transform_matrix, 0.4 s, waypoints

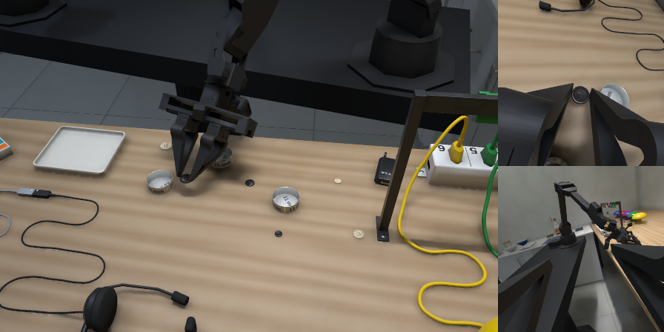R 325 -196 228, -17 99 -4, 99 17 -2, 66. L 503 199 36, 73 -10 -68, -15 -99 -2, 19. Camera 933 457 510, -68 -25 -69, -33 94 -2
right matrix: 0.009 0.986 -0.167 0.325 0.042 0.166 0.985 -0.196 0.999 -0.016 -0.040 0.228; gripper: 0.066
left matrix: 0.671 -0.148 0.726 0.503 -0.112 -0.989 -0.098 0.199 0.733 -0.015 -0.680 0.036; gripper: 0.019

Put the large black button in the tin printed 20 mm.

right matrix: 0.010 0.986 -0.167 0.325 0.041 0.166 0.985 -0.197 0.999 -0.016 -0.039 0.228
left matrix: 0.714 -0.170 0.680 0.510 -0.133 -0.985 -0.107 0.155 0.688 -0.014 -0.726 0.030
